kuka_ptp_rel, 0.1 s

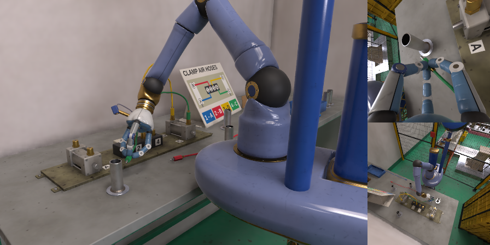R joints 30 42 29 116 32 45 32, 430 125 77, -15 68 -72, 38 -63 -67, 6, tips 0 -10 143, 12 1 143, -12 2 143. Torso joints 591. Base. Camera -154 749 428, 51 -81 -29, -85 -53 -1

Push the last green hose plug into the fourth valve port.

PTP_REL {A1 3.19, A2 -4.01, A3 3.71, A4 4.93, A5 4.47, A6 -6.09, A7 -4.18}
GRIP(0.2)
